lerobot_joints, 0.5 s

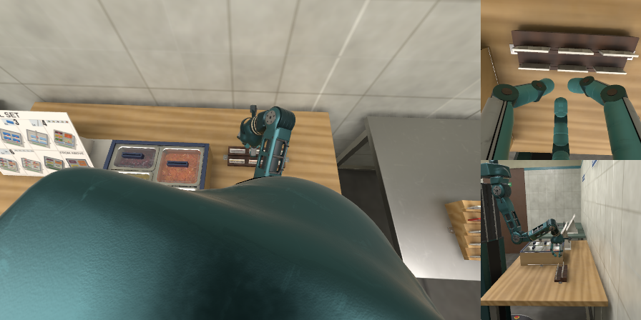R joints -16 12 106 40 -101 120, 420 169 145, 0 1 -100, -1 -100 -1, 21, tips 0 -19 152, 17 10 152, -16 9 153. Torso joints 775. Base. Camera 82 29 846, 35 20 -91, 49 -87 0
{"j1.pos": -15.7, "j2.pos": 12.1, "j3.pos": 106.1, "j4.pos": 39.6, "j5.pos": -101.5, "j6.pos": 120.1, "grip.pos": 15, "thumb_x.pos": 0.0, "thumb_y.pos": -19.0, "thumb_z.pos": 152.0, "index_x.pos": 16.6, "index_y.pos": 9.6, "index_z.pos": 152.4, "middle_x.pos": -16.4, "middle_y.pos": 9.5, "middle_z.pos": 152.8, "t1.pos": 774.9, "forward.pos": 0.0, "left.pos": 0.0, "turn_left.pos": 0.0}

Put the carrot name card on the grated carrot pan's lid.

{"j1.pos": -12.0, "j2.pos": 9.8, "j3.pos": 99.1, "j4.pos": 38.6, "j5.pos": -95.2, "j6.pos": 113.3, "grip.pos": 15, "thumb_x.pos": 0.0, "thumb_y.pos": -19.6, "thumb_z.pos": 152.1, "index_x.pos": 16.9, "index_y.pos": 9.6, "index_z.pos": 152.3, "middle_x.pos": -16.7, "middle_y.pos": 9.6, "middle_z.pos": 152.9, "t1.pos": 774.9, "forward.pos": 0.1, "left.pos": 0.0, "turn_left.pos": 0.0}
